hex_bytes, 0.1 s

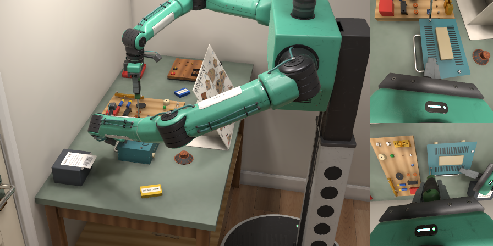R -191 1016 1789, -1 100 0, -9 0 -100, 33. L -236 1164 1648, 32 71 63, 89 1 -46, 0. Base. Camera 1245, 0 55 83, 100 0 0

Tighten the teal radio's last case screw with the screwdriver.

8038067FA7FF80E535CAA800800800800800800FF7800800800
